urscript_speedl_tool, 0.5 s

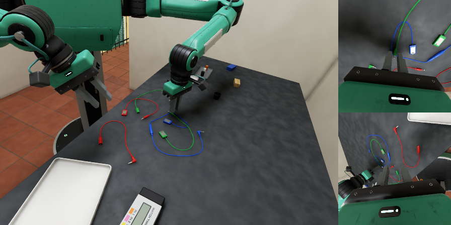R -147 303 402, 53 84 12, -82 55 -18, 32. L 77 430 565, 1 100 1, -69 1 -72, 15. Camera 468, 8 63 78, 99 -13 0

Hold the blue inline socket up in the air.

speedl(in_tool([-0.001, 0.001, -0.001, 0.00, 0.00, 0.00]), a=5) # right
rq_move(181) # right
speedl(in_tool([0.001, 0.005, 0.044, 0.00, 0.00, 0.00]), a=5) # left
rq_move(221) # left
